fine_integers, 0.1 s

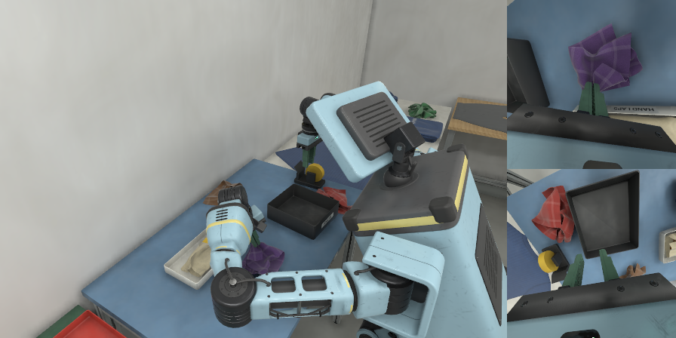R 466 -197 210, 0 1 -100, 11 99 1, 30. L 485 143 67, -16 -31 -94, 42 84 -35, 2. Base. Camera 37 838 821, 47 -72 -50, -84 -54 -1
46631,-19710,20968,-1703,-31355,-219,3015,48483,14272,6731,-6953,-29275,5196,188,0,0,0

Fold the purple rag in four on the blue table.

46701,-19415,21667,-2373,-31102,-423,3016,48032,14109,8866,-5835,-29928,3796,292,13,22,1
